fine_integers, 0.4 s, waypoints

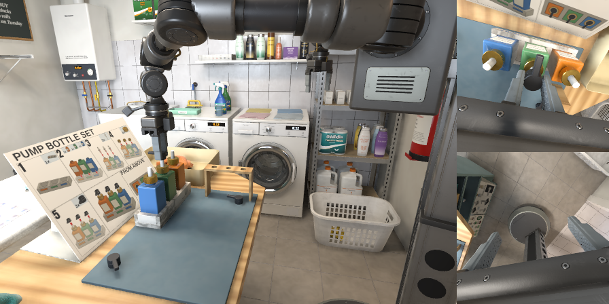R 369 -349 332, 0 0 -100, -42 -91 0, 110. L 607 362 190, -1 0 -100, 36 -93 0, 27. Base. Camera -2 883 453, 54 -78 -32, -82 -57 -1
36940,-34932,33154,30630,-6793,-60,11000,60653,36199,18990,-30872,-5774,113,2707,0,0,0

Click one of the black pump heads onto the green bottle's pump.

36943,-34969,33138,30631,-6794,-59,11000,60604,36183,17599,-30849,-5773,121,1529,17,3,0
